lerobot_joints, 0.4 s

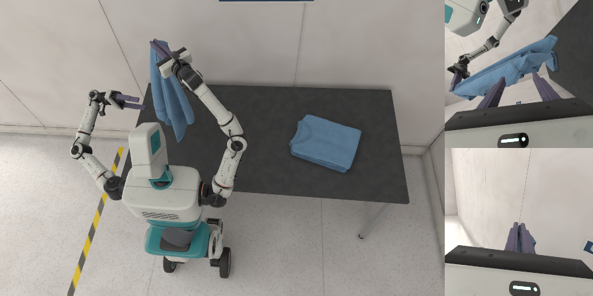R joints 154 21 -86 56 -62 51 14, 462 3 1640, 71 70 0, 70 -71 0, 7. L joints 82 55 -61 68 -12 89 -172, 485 201 1221, -16 -99 2, 19 -5 -98, 76. Torso joints 314. Base. Camera -527 -461 2553, 50 14 -86, 11 -99 -9
{"right_j1.pos": 153.6, "right_j2.pos": 21.2, "right_j3.pos": -85.8, "right_j4.pos": 56.5, "right_j5.pos": -62.2, "right_j6.pos": 51.5, "right_j7.pos": 14.1, "right_grip.pos": 5, "left_j1.pos": 82.5, "left_j2.pos": 55.2, "left_j3.pos": -61.2, "left_j4.pos": 68.4, "left_j5.pos": -12.2, "left_j6.pos": 88.6, "left_j7.pos": -172.3, "left_grip.pos": 59, "t1.pos": 313.7, "forward.pos": 0.0, "left.pos": 0.0, "turn_left.pos": 0.0}

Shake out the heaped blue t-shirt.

{"right_j1.pos": 153.5, "right_j2.pos": 21.3, "right_j3.pos": -85.8, "right_j4.pos": 56.5, "right_j5.pos": -62.2, "right_j6.pos": 51.4, "right_j7.pos": 14.1, "right_grip.pos": 6, "left_j1.pos": 73.6, "left_j2.pos": 35.0, "left_j3.pos": -24.5, "left_j4.pos": 56.9, "left_j5.pos": -41.0, "left_j6.pos": 105.5, "left_j7.pos": -172.6, "left_grip.pos": 55, "t1.pos": 313.5, "forward.pos": 0.0, "left.pos": 0.0, "turn_left.pos": 0.0}
